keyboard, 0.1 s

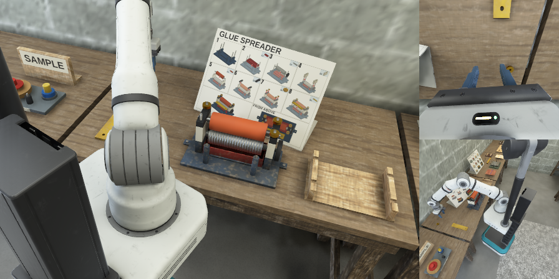R -199 682 1126, 0 100 0, -98 0 19, 48. Base. Camera 794, 4 67 74, 100 -6 0

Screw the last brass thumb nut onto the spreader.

> a14 f11 w16 q5
